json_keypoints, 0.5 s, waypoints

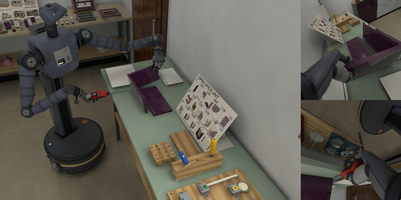R 371 60 879, 46 88 -11, -30 4 -95, 27, tips 16 26 124, 23 62 124, 1 74 126, -12 71 121, -28 65 109. L 562 456 1002, -13 -25 -96, -89 47 0, 9, tips 16 -33 124, 24 -57 126, 7 -58 125, -10 -43 56, -22 -42 51. Base. Camera 1642 -880 2086, -50 60 -63, 76 65 1
{"right": {"points": [315.2, -46.2, 892.0, 377.7, 58.5, 901.7, 363.4, 60.5, 856.7], "thumb": [15.5, 25.7, 123.6], "index": [23.2, 61.9, 123.9], "middle": [1.0, 73.9, 125.6], "ring": [-12.4, 71.5, 120.7], "little": [-27.9, 65.0, 108.8]}, "left": {"points": [576.8, 485.5, 1116.9, 548.6, 462.7, 1001.6, 574.4, 449.1, 1001.7], "thumb": [15.6, -33.5, 124.0], "index": [23.6, -57.5, 125.9], "middle": [6.8, -57.7, 124.8], "ring": [-10.0, -43.0, 56.1], "little": [-21.9, -41.8, 50.9]}, "base": [0.0, 0.0, 0.000]}

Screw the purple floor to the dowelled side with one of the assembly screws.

{"right": {"points": [317.6, -40.4, 891.9, 377.8, 64.6, 894.4, 368.2, 66.0, 864.1], "thumb": [19.0, 69.4, 101.7], "index": [19.9, 45.0, 116.7], "middle": [4.8, 48.9, 115.3], "ring": [-11.3, 62.3, 118.5], "little": [-27.0, 65.5, 109.5]}, "left": {"points": [576.4, 485.1, 1117.6, 552.2, 460.3, 1002.2, 569.9, 451.0, 1002.3], "thumb": [23.4, -81.5, 93.9], "index": [17.8, -27.4, 109.0], "middle": [4.5, -36.7, 112.7], "ring": [-10.2, -42.4, 55.9], "little": [-20.8, -40.0, 52.3]}, "base": [-0.1, 0.0, 0.000]}
